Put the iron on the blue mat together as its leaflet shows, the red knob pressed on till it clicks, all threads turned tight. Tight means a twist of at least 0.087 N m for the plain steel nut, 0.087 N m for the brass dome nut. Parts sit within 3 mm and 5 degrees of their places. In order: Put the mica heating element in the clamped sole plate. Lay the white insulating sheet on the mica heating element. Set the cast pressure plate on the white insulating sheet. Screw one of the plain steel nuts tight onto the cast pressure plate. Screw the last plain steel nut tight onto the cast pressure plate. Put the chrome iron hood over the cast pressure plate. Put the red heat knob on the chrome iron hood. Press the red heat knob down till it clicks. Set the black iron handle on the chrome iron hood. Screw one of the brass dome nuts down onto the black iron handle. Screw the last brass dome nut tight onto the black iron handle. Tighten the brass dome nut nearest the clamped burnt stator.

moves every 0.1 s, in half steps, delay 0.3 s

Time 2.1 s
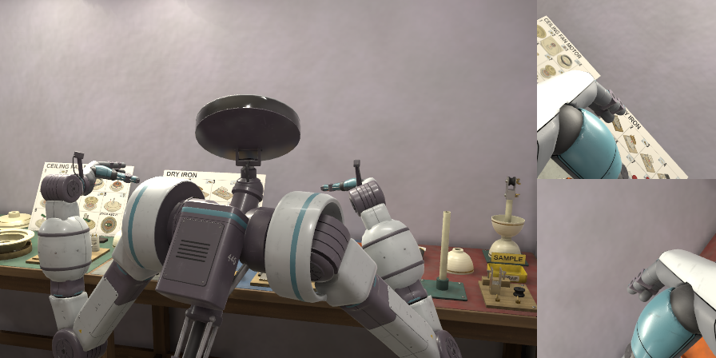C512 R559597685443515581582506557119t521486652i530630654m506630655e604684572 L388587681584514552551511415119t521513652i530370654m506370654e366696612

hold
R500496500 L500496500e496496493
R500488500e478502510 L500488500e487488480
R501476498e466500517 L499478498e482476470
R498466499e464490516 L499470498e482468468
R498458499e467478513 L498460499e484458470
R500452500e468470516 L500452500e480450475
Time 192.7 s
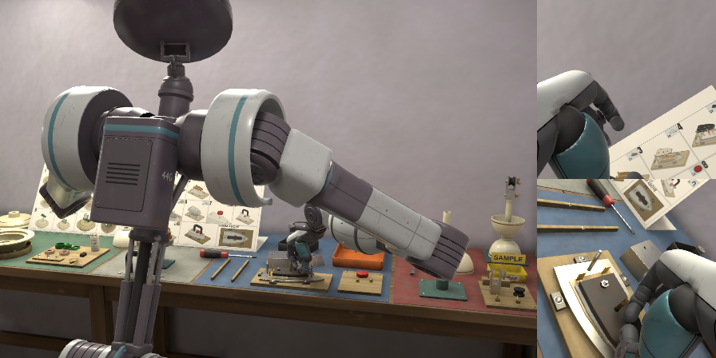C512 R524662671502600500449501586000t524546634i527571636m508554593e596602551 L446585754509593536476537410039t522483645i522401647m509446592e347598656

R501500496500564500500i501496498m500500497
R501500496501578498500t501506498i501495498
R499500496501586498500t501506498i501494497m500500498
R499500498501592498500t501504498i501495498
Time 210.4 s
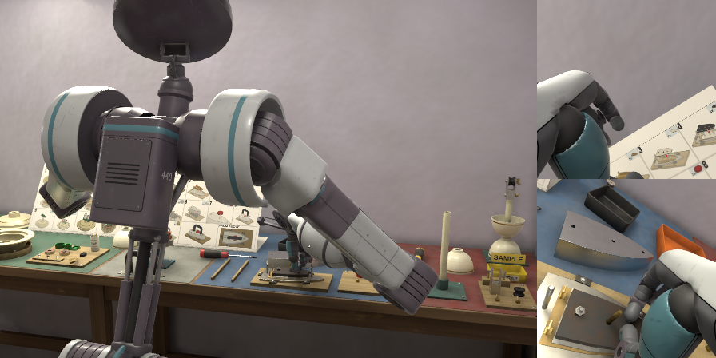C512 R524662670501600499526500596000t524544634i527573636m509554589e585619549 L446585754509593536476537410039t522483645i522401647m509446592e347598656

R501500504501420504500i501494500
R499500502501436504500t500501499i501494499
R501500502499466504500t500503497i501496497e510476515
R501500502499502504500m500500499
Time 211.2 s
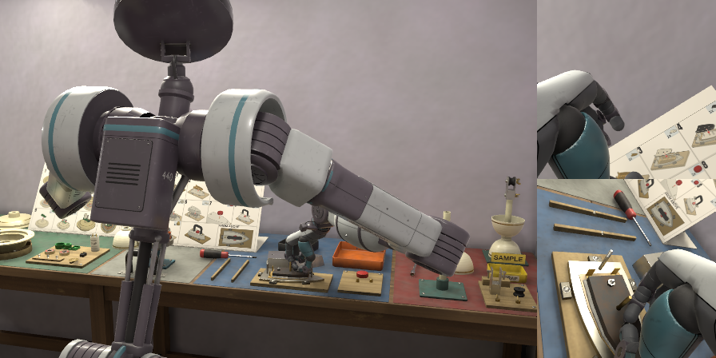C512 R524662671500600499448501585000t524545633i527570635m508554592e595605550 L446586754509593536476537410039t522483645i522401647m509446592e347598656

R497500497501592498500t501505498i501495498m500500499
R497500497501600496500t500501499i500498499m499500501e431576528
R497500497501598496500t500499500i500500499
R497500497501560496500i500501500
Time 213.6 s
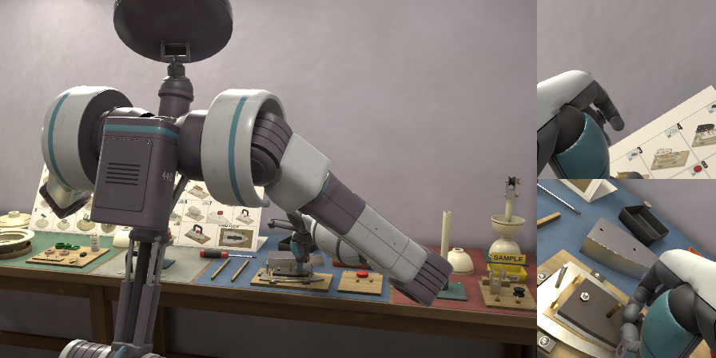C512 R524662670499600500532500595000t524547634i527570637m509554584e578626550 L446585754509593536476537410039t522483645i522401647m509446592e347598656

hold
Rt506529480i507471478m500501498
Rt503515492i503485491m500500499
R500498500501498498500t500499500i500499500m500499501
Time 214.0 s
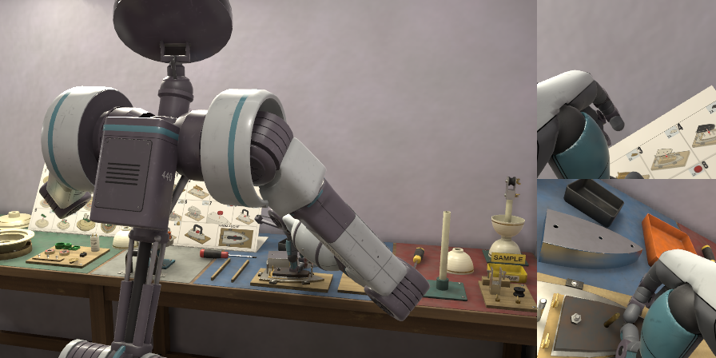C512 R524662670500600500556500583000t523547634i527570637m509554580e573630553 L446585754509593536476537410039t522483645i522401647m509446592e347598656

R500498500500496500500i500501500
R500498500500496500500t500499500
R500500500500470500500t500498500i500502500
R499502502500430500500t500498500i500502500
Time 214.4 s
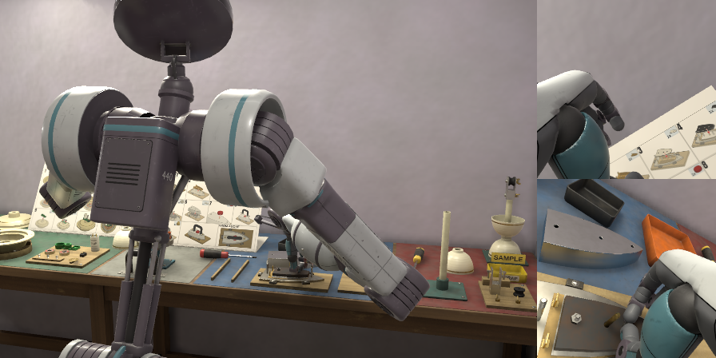C512 R524662670501600500555500583000t523546634i527570637m509554580e574629553 L446586754509593536476537410039t522483645i522401647m509446592e347598656

R503500503499406502500t500495499i499505499m500500503e578426469
R503500503499402504500i499506499m500500507
R503500503499408504500t501497499m500500508
R501498502501416504500i500501499m500500508
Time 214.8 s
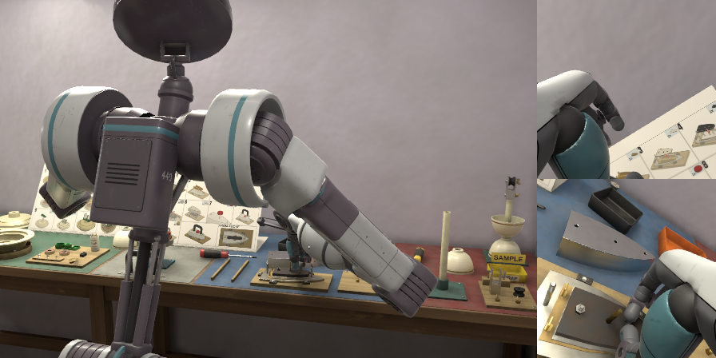C512 R523662670502600499514500599000t523544634i527573637m509554581e584620548 L446585754509593536476537410039t522483645i522401647m509446592e347598656

R501498504501422504500t501502500i500499499m499501506
R501500504501444504500t500506500i501495499
R501502502499474504500i501495500
Rt500504500i501495500m500500501
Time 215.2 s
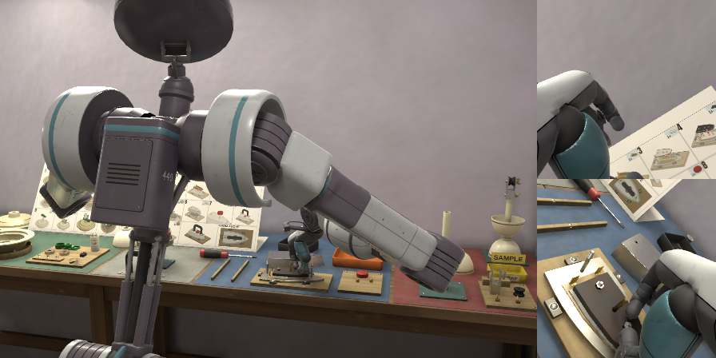C512 R523662671502600500452501588004t524541633i526576635m509554591e593607549 L446585754509593536476537410039t522483645i522401647m509446592e347598656

R500500500499502502500t500498500i500495500
Ri500495500
Ri500495500
Rt501505498i501496498m500500499
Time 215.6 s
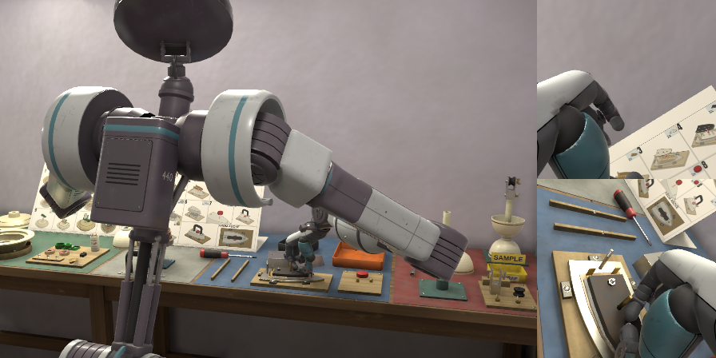C512 R524662671501600500443500582000t524545634i527571635m508554593e594606551 L446585754509593536476537410039t522483645i522401647m509446592e347598656

Rt502515493i502488492m500500497
Rt504525486i505480485m500499496
R501504498500508500500t505530480i506474479m500500496
R501506498500520500500m500500496
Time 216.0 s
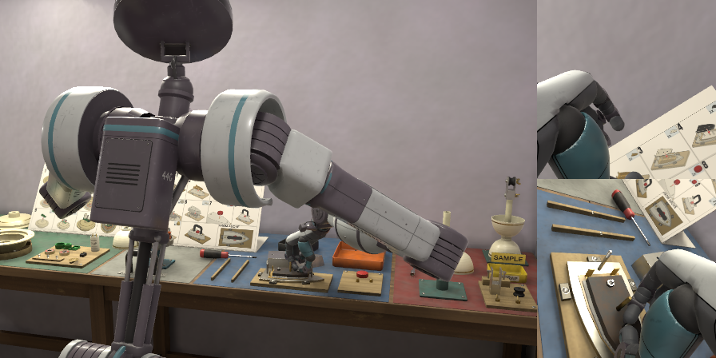C512 R523662671500600500443500582000t524544633i527569636m508554592e594606551 L446586754509593536476537410039t522483645i522401647m509446592e347598656

R501508496500522500500t506531480i507472479m500500496
R501510496500518500500m500500496
R501510496500522500500m500500496
R501510496500530500500m500500496
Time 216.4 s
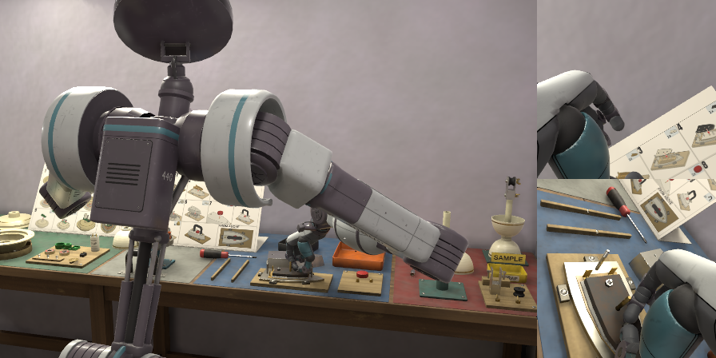C512 R524662671500600500451500587000t523545633i528569636m508554587e593607549 L446585754509593536476537410039t522483645i522401647m509446592e347598656

R501510498500526500500
Ri507472478m500500497
R501510498
Rm500501498
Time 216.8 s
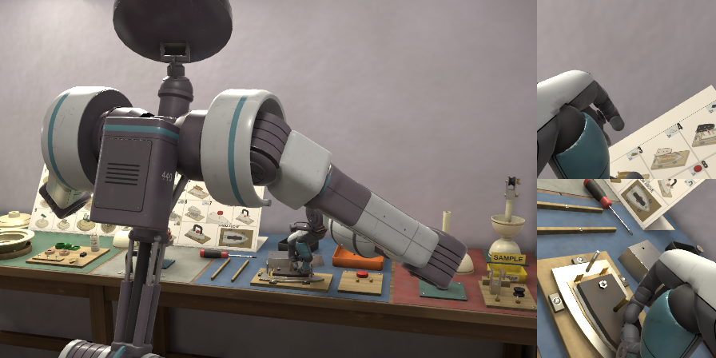C512 R524662671500600500467500594000t523546633i527570636m508554582e592610547 L446586754509593536476537410039t522483645i522401647m509446592e347598656

hold
R501508498498510499500m500502499
R501506496499520498500
R501508496501522498500
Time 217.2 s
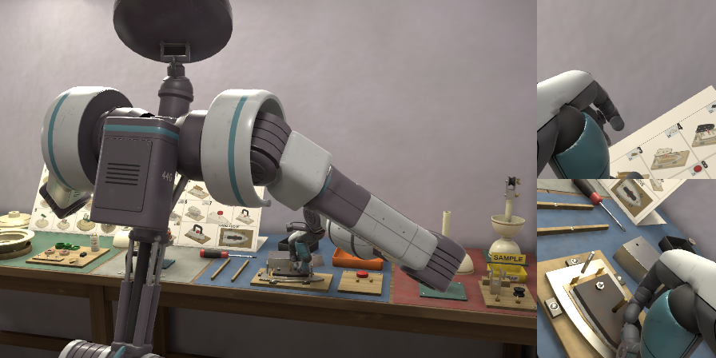C512 R524662671500600500470500595000t523546633i527569636m508555580e592611547 L446585754509593536476537410039t522483645i522401647m509446592e347598656

R501508498500518500500
R501510496500522500500
R501510496500532500500
R501510496498528499500
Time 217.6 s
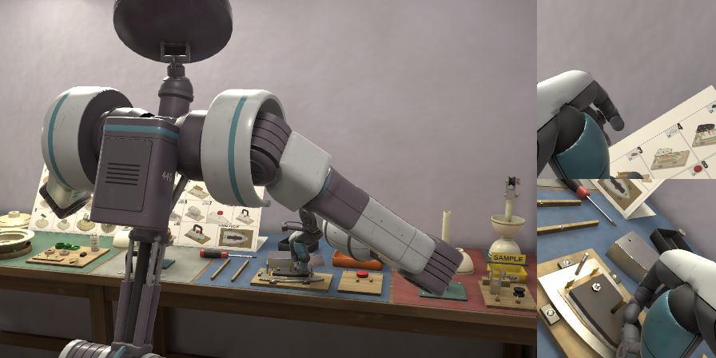C512 R524662671500600500484500599000t523546634i527570636m508556579e590613547 L446585754509593536476537410039t522483645i522401647m509446592e347598656

hold
hold
R502500501500500500500
hold
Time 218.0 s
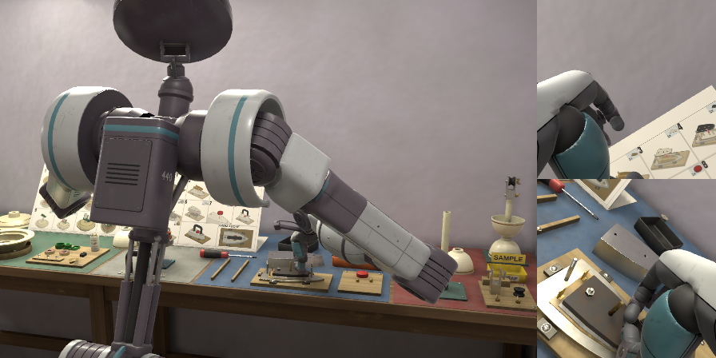C512 R524662670500600500498500600000t523546634i527570636m508556579e587617547 L446585754509593536476537410039t522483645i522401647m509446592e347598656

hold
hold
hold
R500500500500500500500
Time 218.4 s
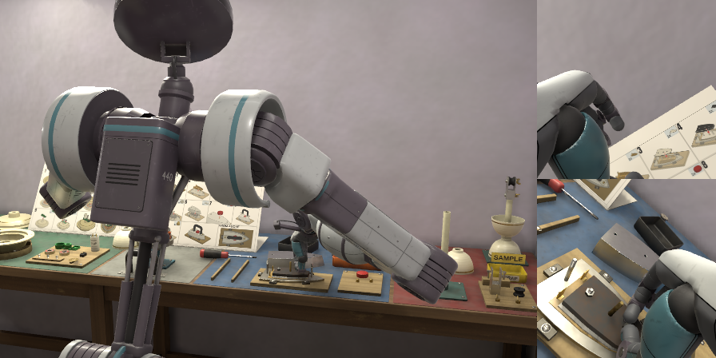C512 R524662670500600500498500600000t523546634i527569636m508556579e587617547 L446585754509593536476537410039t522483645i522401647m509446592e347598656

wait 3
R500502500t505520489i504481488
R501504498500504500500t501504498i501496498
R501508496t500499500i500501500
hold
Rt500498500i500501500
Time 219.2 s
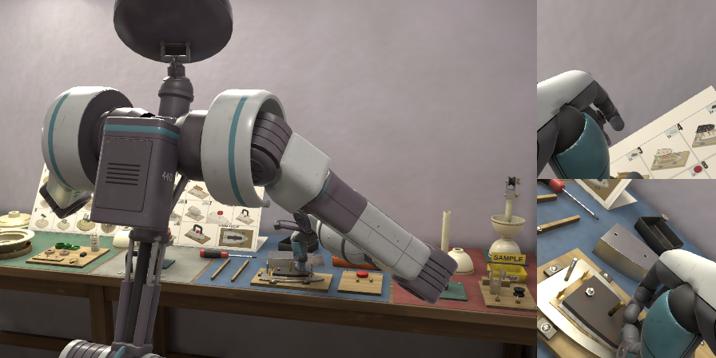C512 R524662670500600500499500600000t523546634i527569636m508556579e587617547 L446585754509593536476537410039t522483645i522401647m509446592e347598656

Rt500498500i500502500
Rt500495500i499505500
Rt501494500i499509500m500499506
Rt501496500i498509501m500498509
Rt501498500i498508501m500498509
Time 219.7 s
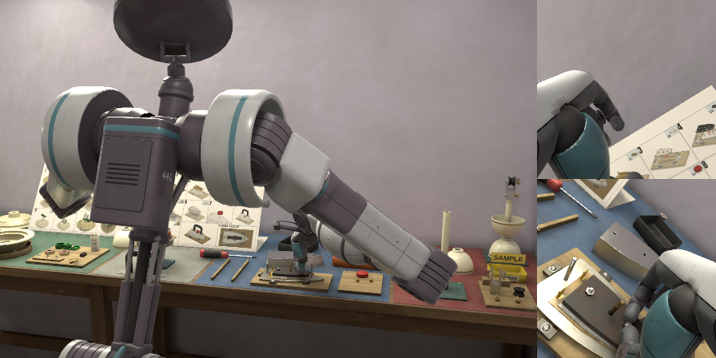C512 R524663670500600500499500600000t523543634i527571635m508556579e587617546 L446585754509593536476537410039t522483645i522401647m509446592e347598656

Rt501500500m500500507
Rm500500505
Ri499502501m500500504
R500502500i499501501
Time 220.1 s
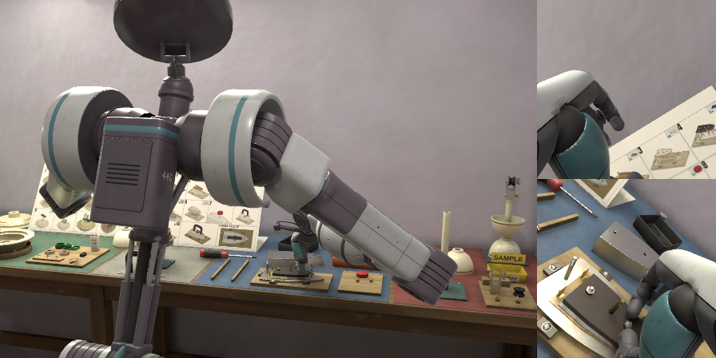C512 R524663670500600500499500600007t524539634i526578635m508554588e587617546 L446585754509593536476537410039t522483645i522401647m509446592e347598656

R500496500501498498500
R500482500500490500500i499500502
R499466502500482500500i500498501
R499454502500474500500i500497500
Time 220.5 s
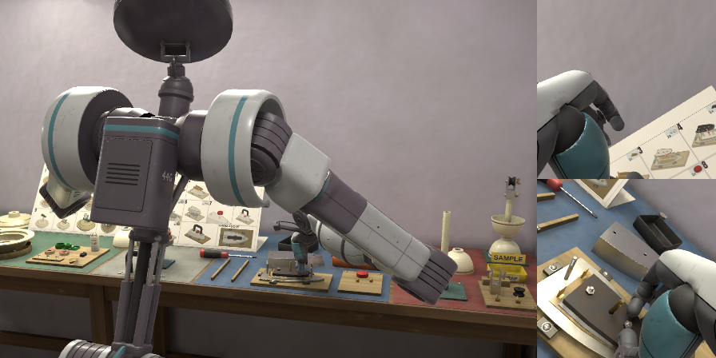C512 R524663670500600500499500600007t524539633i526580635m508554592e587617546 L446585754509593536476537410039t522483645i522401647m509446592e347598656

R500452500499472502500
R502458501499476502500i500498499
R500470500500482500500
R500486500
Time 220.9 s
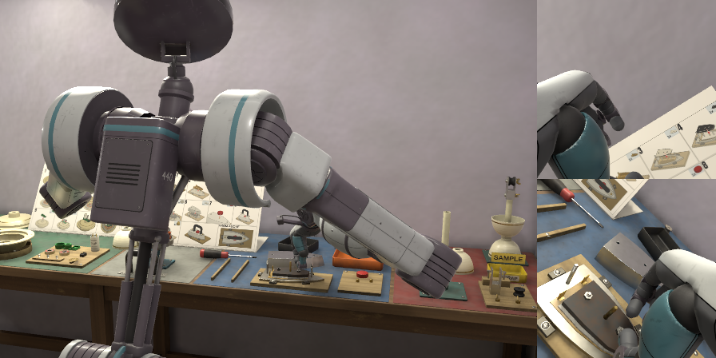C512 R524655670501600500484500599006t524539633i526578636m508554592e591611548 L446585754509593536476537410039t522483645i522401647m509446592e347598656

hold
hold
hold
R484500506499486502500i500499499
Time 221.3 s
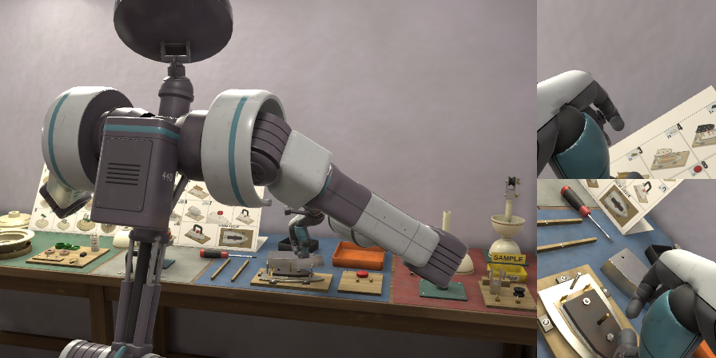C512 R524650670501600500473500596006t524540633i526577636m508554592e593608548 L446585754509593536476537410039t522483645i522401647m509446592e347598656

R468498509498474501500t500501500i500499500
R461496511498468499500
R457496512500464500500
R454498514499462502500
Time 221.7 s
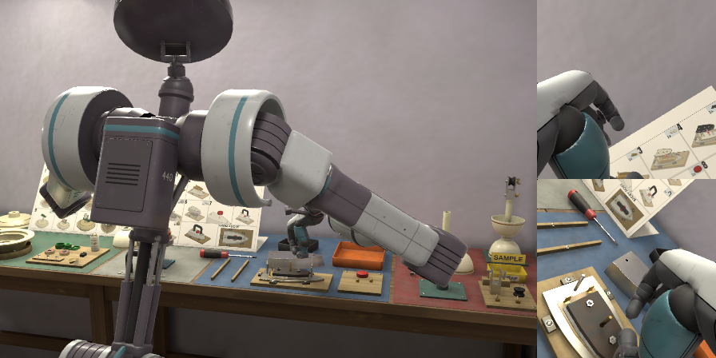C512 R521649671500600500464500593005t524540634i526576635m508554593e593608551 L446585754509593536476537410039t522483645i522401647m509446592e347598656

R455502512499464502500
R466522509499472502500
R477542506499480502500
R487552502500488500500e491512503
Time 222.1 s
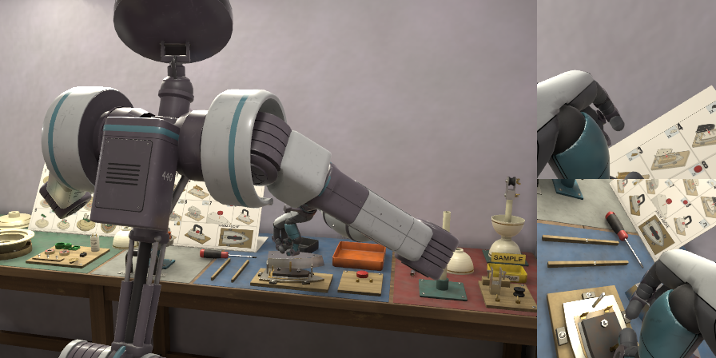C512 R510650674501600500438500579004t524540634i526576636m508554592e590607560 L446585754509593536476537410039t522483645i522401647m509446592e347598656

R496546501
R501536498
R501528498
R500514500
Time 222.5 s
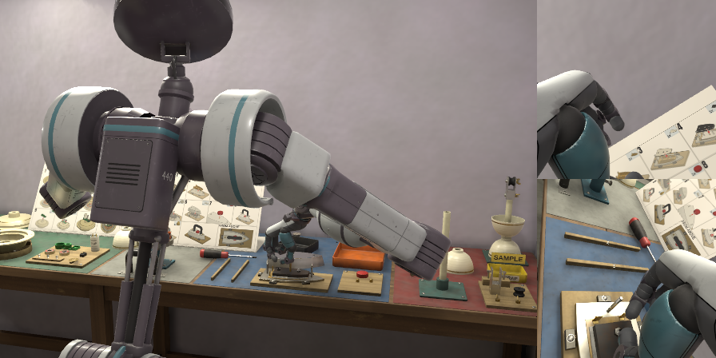C512 R508659675501600500433501574004t524540634i526576636m508554593e588610561 L446585754509593536476537410039t522483645i522401647m509446592e347598656

hold
hold
R500502500500502500500t500501500
R500504500500504500500i500498500
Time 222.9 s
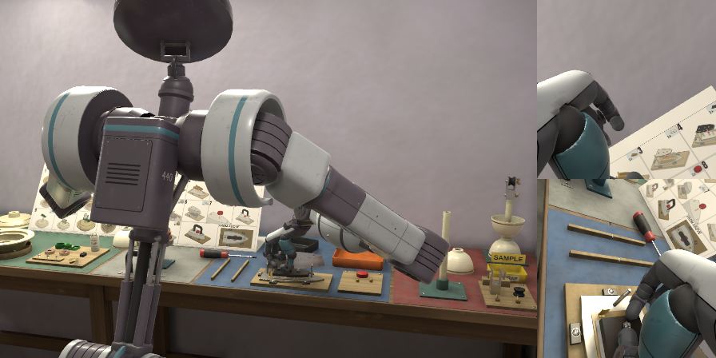C512 R508662675500600500433500574004t524540634i526576635m508554593e587611561 L446585754509593536476537410039t522483645i522401647m509446592e347598656

R500504500500502500500t500505500i501495500
R500506500498498499500
R500506500498500499500t500505500i501496501
Rt500504500i500496501
R501504498500502500500t500499499i500496500
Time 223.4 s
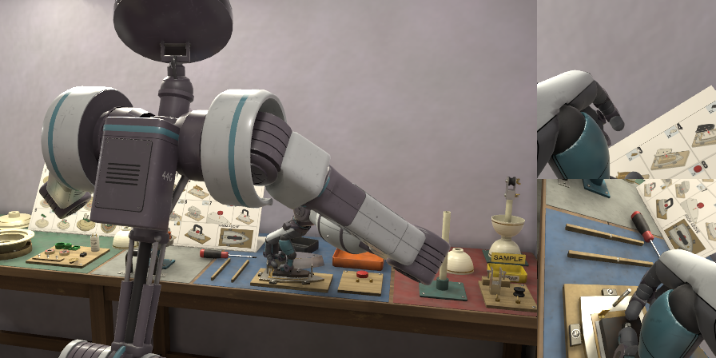C512 R508662675500600500433500574000t524544634i527571635m508554593e587611560 L446585754509593536476537410039t522483645i522401647m509446592e347598656

Ri500495500
Rt501503498i501497498m500500499
R502506499m500500498
Rt501505499i501497498
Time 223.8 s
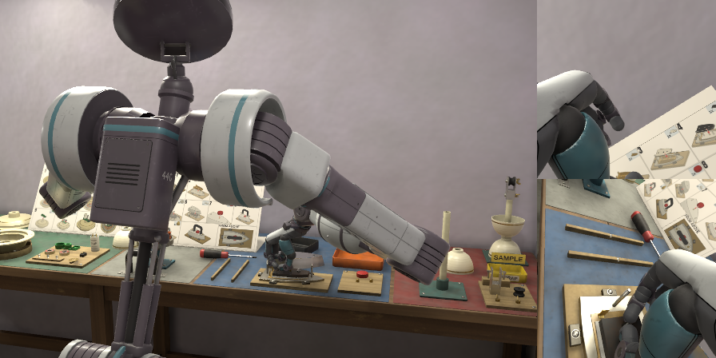C512 R508662675500600500434500575000t524545634i527569636m508554593e587612560 L446585754509593536476537410039t522483645i522401647m509446592e347598656

Rt500505498m500500498
Rt500505498i500495498m500500498
hold
Rt501506497i501494497m500500498
hold
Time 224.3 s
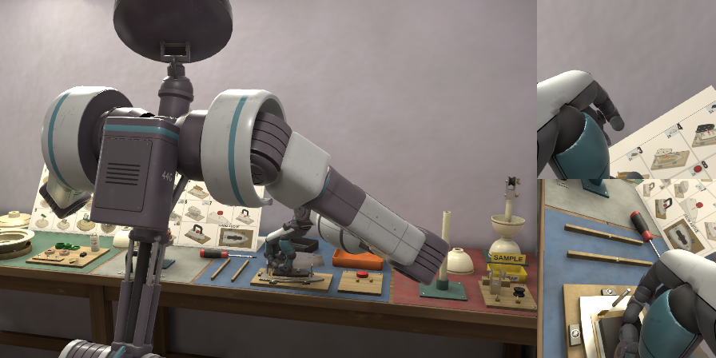C512 R508662675500600500434500575000t524545633i527569635m509554590e587612560 L446585754509593536476537410039t522483645i522401647m509446592e347598656

Rt501507497i501493497
hold
Rt501508496i502492496m500500499
hold
Rt501510495i502491495
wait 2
Rt501511495i501490495m500500499
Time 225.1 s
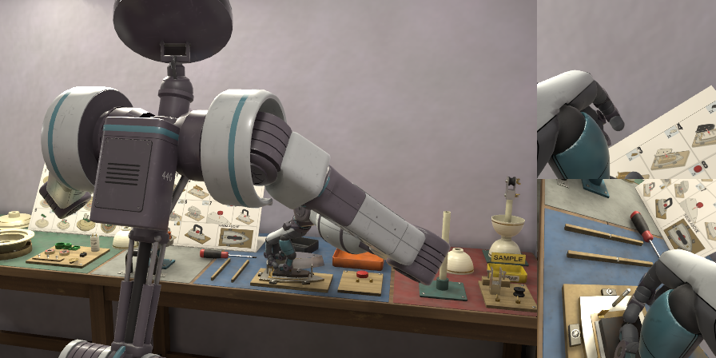C512 R508662675500600500434499575000t524545633i528569636m509554587e587612560 L446585754509593536476537410039t522483645i522401647m509446592e347598656

hold
Rt502512494i502489494
hold
Rt502513493i503488493m500500499
hold
Rt502514492i502487492
hold
Rt501515492i500486492m500501499
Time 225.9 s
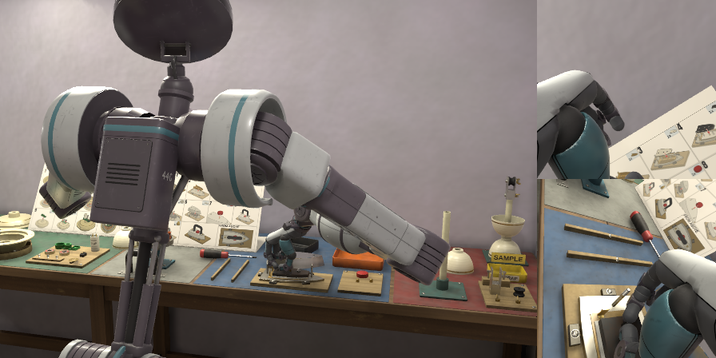C512 R508662675500600500434499575000t525546633i529569636m509554586e587612560 L446585754509593536476537410039t522483645i522401647m509446592e347598656

hold
Rt502516491i501485491
hold
Rt504517490i503484490m500500499
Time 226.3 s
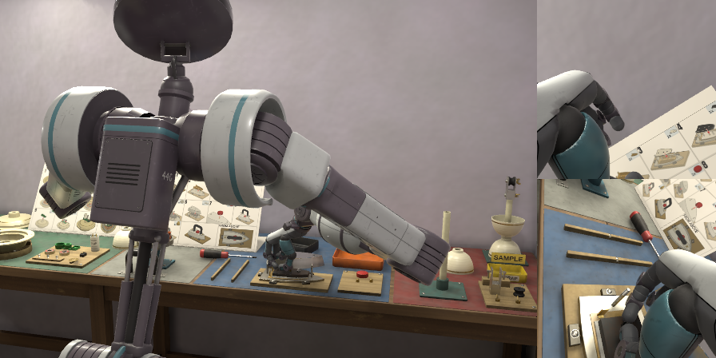C512 R508662675500600500434499575000t523546633i527570636m509555585e587612560 L446585754509593536476537410039t522483645i522401647m509446592e347598656

hold
R499506498498502499500t503518490i500483490
R501508498498512499500
R501512496498522499500t505519489i504482489m500500499
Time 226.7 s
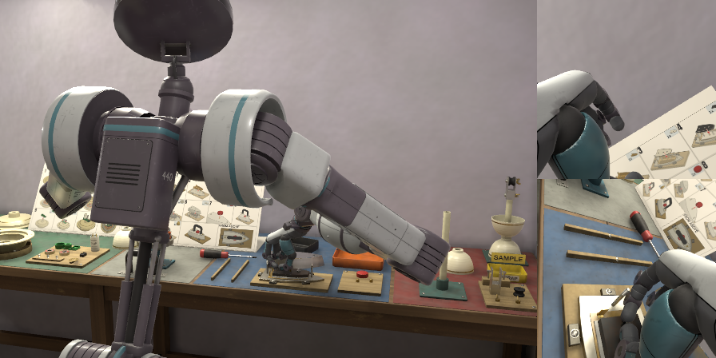C512 R508662675500600500434499575000t523546633i527570636m509555584e587612560 L446585754509593536476537410039t522483645i522401647m509446592e347598656

R501512496499520498500t505520488
R501514496499516498500
R501514496498524499500t505521487i504481488
R503512497498532499500
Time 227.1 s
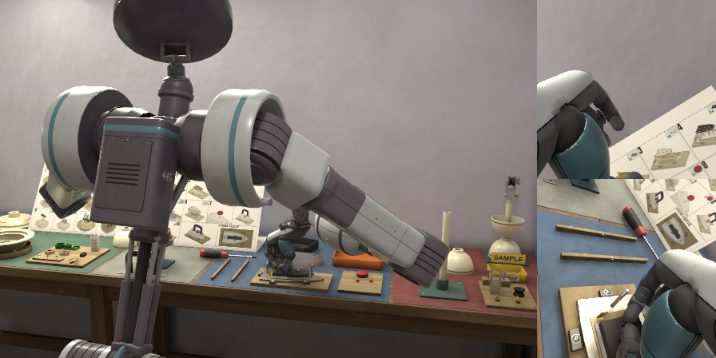C512 R508662675500600500444500583000t523546633i527570636m509555583e586613559 L446585754509593536476537410039t522483645i522401647m509446592e347598656

R501512496499524498500t506522487i505480487m500500499
hold
Rt506523486i505479486
hold
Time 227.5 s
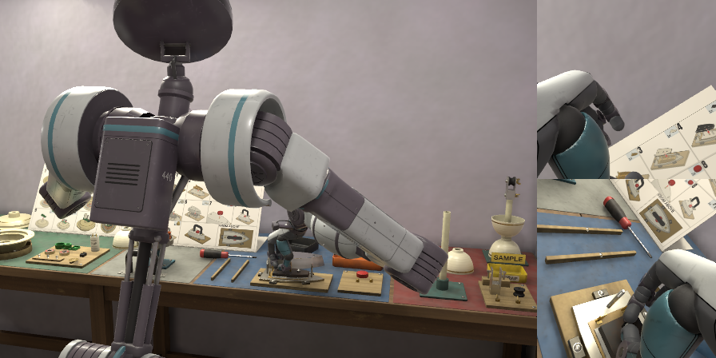C512 R508662675500600500458500591000t523546633i527570636m509555583e585616557 L446585754509593536476537410039t522483645i522401647m509446592e347598656

R501512498498502499500
R501512496500512500500t506524485i505477486m500500499
R501512496500522500500
R501512496498520499500t507525484i505477485
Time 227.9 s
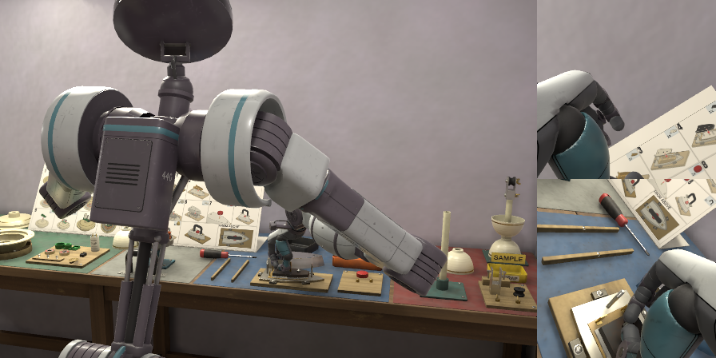C512 R508662675500600500460500592000t523546633i527570636m509555582e584616557 L446585754509593536476537410039t522483645i522401647m509446592e347598656

R501512496498518499500
R501512496498524499500t507526483i505476484
R501512496498532499500
R501512496500522500500t507527482i505475483m500500499
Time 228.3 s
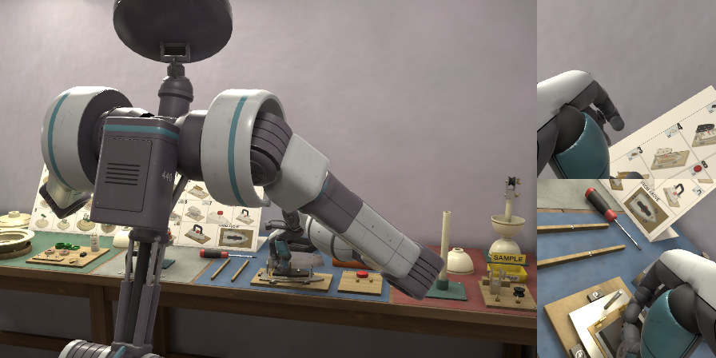C512 R508662674500600500472500596000t523546633i527570636m509555581e582619556 L446585754509593536476537410039t522483645i522401647m509446592e347598656

R501512496500510500500
Rt508528481i506474482
hold
R500500500500500500500
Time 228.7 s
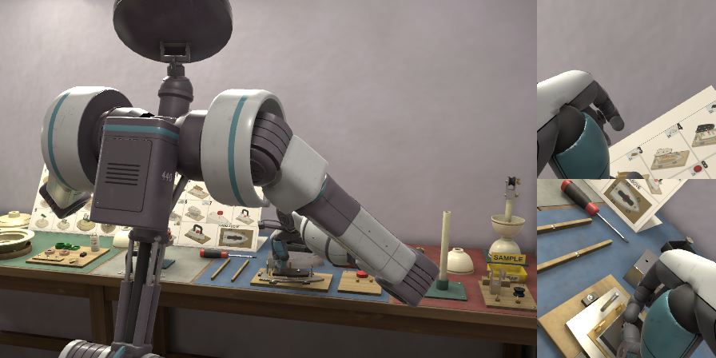C512 R508662674499600500486500599000t522546633i528570636m509555580e580623555 L446585754509593536476537410039t522483645i522401647m509446592e347598656

Rt508529480i506473481m500501499
hold
Rt508530479i507473480
R500502500t507527482i505476483
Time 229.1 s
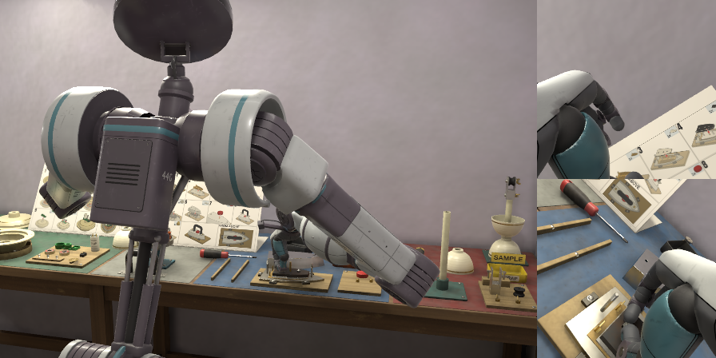C512 R508662674499600500485500599000t523546634i527569636m509555580e580623555 L446586754509593536476537410039t522483645i522401647m509446592e347598656

R501506498t503512494i502489494
R501510498499502498500t500499500i501500500
R501512496i500501500
Rt500498500
Ri499501500
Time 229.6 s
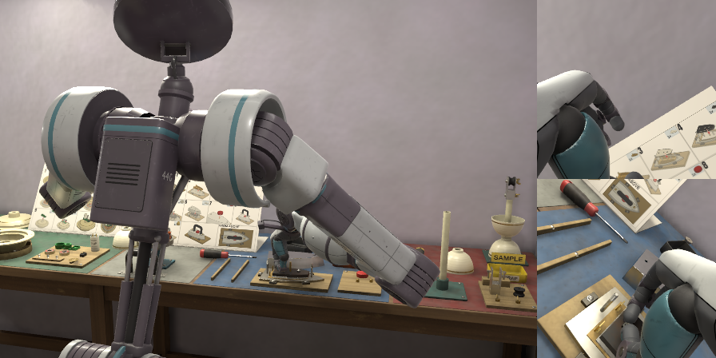C512 R508662674500600500486500599000t523546634i528570636m509556579e580623555 L446585754509593536476537410039t522483645i522401647m509446592e347598656

Rt500497500i499503501
Rt501494500i499508501m500499503
R501506498t501495500i499509501m500499507
Ri498509501m500500507
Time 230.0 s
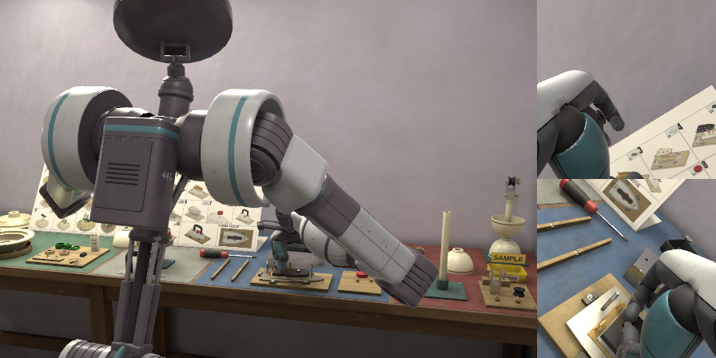C512 R508663674500600500486500599000t523543634i527571635m509556579e579623555 L446585754509593536476537410039t522483645i522401647m509446592e347598656

Rt501498500i498507501m500500508
Rm500500507
Ri499504502
Ri499505502m500500503
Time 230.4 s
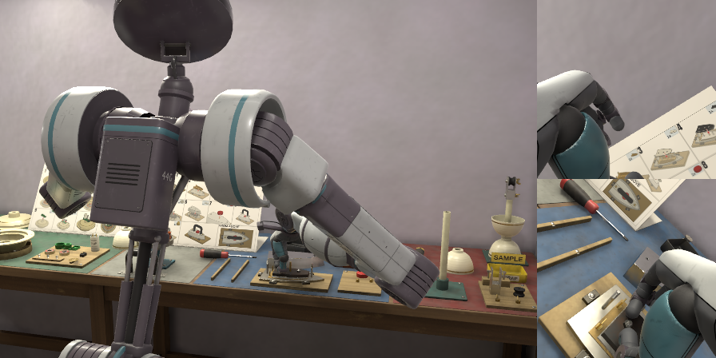C512 R508663674500600500486500599006t524540633i526578634m509555587e580623555 L446585754509593536476537410039t522483645i522401647m509446592e347598656

R500502500t500505499i500499500m500499500
R499490502500494500500t501510497i501493498m500500496
R499476502500486500500t501515494i502487495
R501460502500478500500t501513494i502488495m500500496
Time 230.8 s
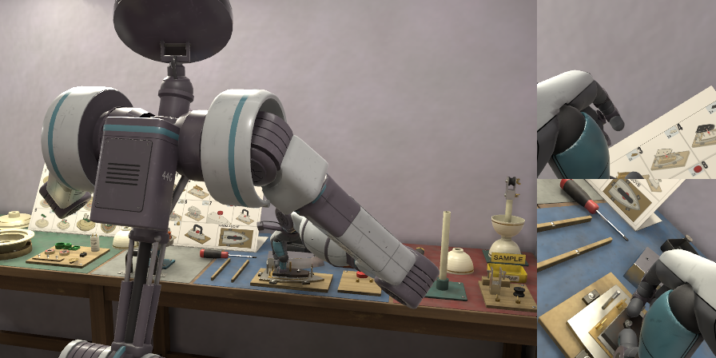C512 R508663674500600500486500599005t524541633i526579634m509554592e580623555 L446585754509593536476537410039t522483645i522401647m509446592e347598656

R502452501498472501500t499492503i499504503m500500503
R500454500498474501500m500499504
R500462500499478502500
R500478500500486500500m500500502
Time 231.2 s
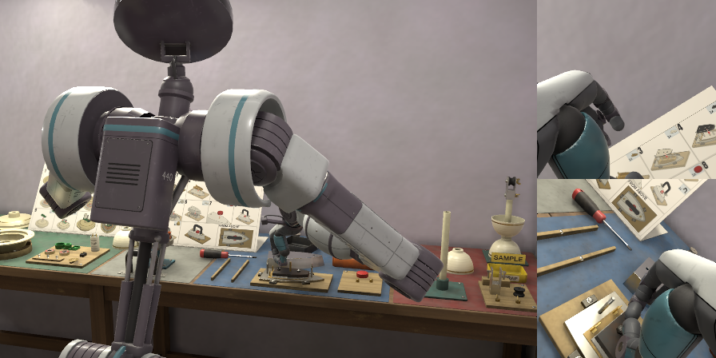C512 R508654674500600500469500595000t525548630i527572633m509554590e583618557 L446585754509593536476537410039t522483645i522401647m509446592e347598656

hold
hold
hold
hold
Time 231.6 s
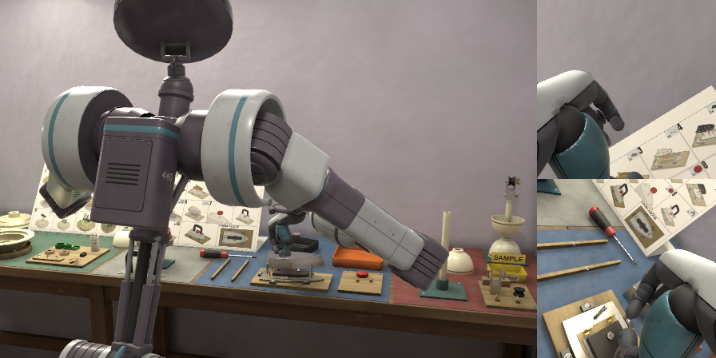C512 R508650674501600500461500592006t524540633i526577635m509554593e586614559 L446585754509593536476537410039t522483645i522401647m509446592e347598656

Rt500498503i500503505m500500503
Rt501486513i497518515m499500519
Rt501471520i500538520m498522547
Rt499456516i503542513m499562556
Rt498461506i508533503m501568542
Rt497474499i508516498
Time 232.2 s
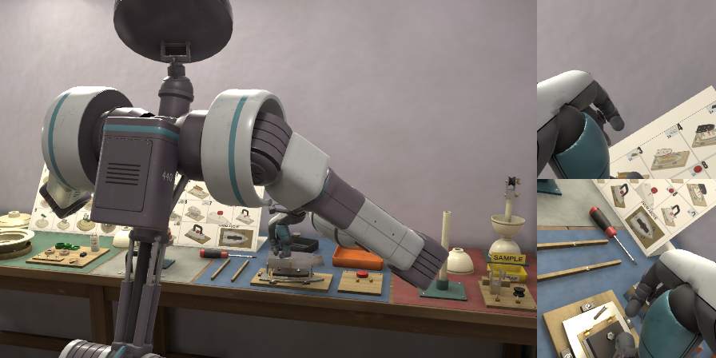C512 R508650674501600500461500592043t525520650i524605655m507561626e586614559 L446585754509593536476537410039t522483645i522401647m509446592e347598656

Ri506508498m502527501
Rm501512499
Ri501502500
hold
